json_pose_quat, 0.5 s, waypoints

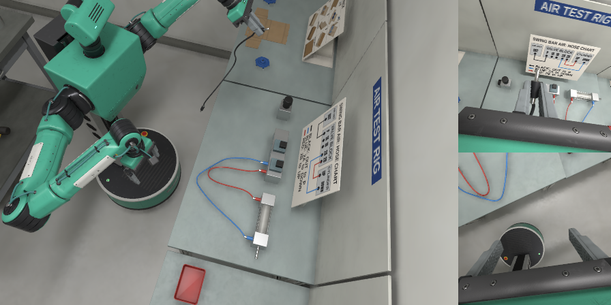R 462 -278 1205, 14 1 -99, 1 -100 -1, 110. L 618 235 1500, 72 19 -67, 25 -97 0, 14. Base. Camera 862 -562 2177, -16 44 -89, 88 46 7
{"right": {"position": [0.462, -0.278, 1.205], "rotation": [0.004, -0.998, -0.004, -0.068], "gripper": 0.110}, "left": {"position": [0.618, 0.235, 1.500], "rotation": [0.052, -0.906, -0.112, -0.405], "gripper": 0.014}, "base": [0.000, 0.000, 0.000]}

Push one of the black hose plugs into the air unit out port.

{"left": {"position": [0.709, 0.216, 1.487], "rotation": [0.051, -0.909, -0.113, -0.399], "gripper": 0.000}}
